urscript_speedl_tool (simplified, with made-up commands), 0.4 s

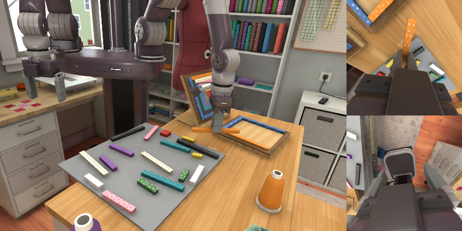R -412 269 703, 0 100 0, -99 0 15, 94. L 163 335 662, 1 100 2, 3 2 -100, 15. Base. Camera 1130, 2 41 91, 100 -5 0

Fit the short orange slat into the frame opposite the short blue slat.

right: speedl(in_tool([0.000, 0.000, 0.000, 0.00, 0.00, 0.00]), a=5)
right: rq_move(0)
left: speedl(in_tool([0.193, -0.048, 0.011, 0.02, 0.03, -0.68]), a=5)
left: rq_move(255)
set_base([0.000, 0.000, 0.000])
